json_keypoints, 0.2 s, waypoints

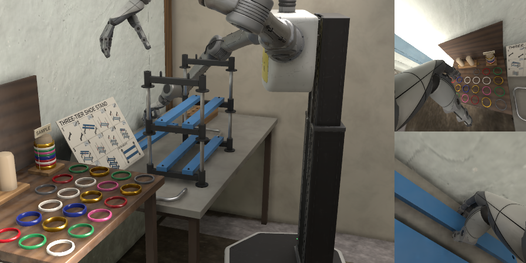R 664 -592 16, 0 0 -100, 96 -29 0, 39, tips 14 22 134, 26 78 135, 7 78 135, -11 43 67. L 572 433 581, -14 -4 -99, -94 -31 14, 104, tips 9 10 133, 25 -112 135, 6 -113 135, -11 -113 131. Base. Camera 266 1934 809, 6 -95 -31, -100 -6 0
{"right": {"points": [663.7, -591.2, 136.5, 635.6, -583.0, 16.4, 692.4, -600.4, 16.6], "thumb": [13.9, 22.1, 133.9], "index": [25.8, 77.6, 135.4], "middle": [7.1, 77.8, 135.1], "ring": [-10.7, 43.4, 67.5]}, "left": {"points": [588.7, 438.5, 700.2, 514.1, 414.3, 590.4, 630.5, 452.1, 572.6], "thumb": [8.8, 9.9, 133.1], "index": [24.9, -112.4, 134.9], "middle": [6.5, -112.6, 135.3], "ring": [-11.4, -113.3, 131.3]}, "base": [0.0, 0.0, 0.000]}

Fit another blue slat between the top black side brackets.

{"right": {"points": [664.6, -591.8, 151.5, 643.9, -585.8, 31.4, 686.3, -598.8, 31.7], "thumb": [16.0, 48.5, 127.2], "index": [24.4, 64.0, 132.4], "middle": [5.9, 65.8, 131.1], "ring": [-10.7, 43.3, 65.3]}, "left": {"points": [588.7, 438.7, 700.3, 514.0, 414.4, 590.5, 630.4, 452.2, 572.6]}, "base": [0.3, 0.2, 0.000]}
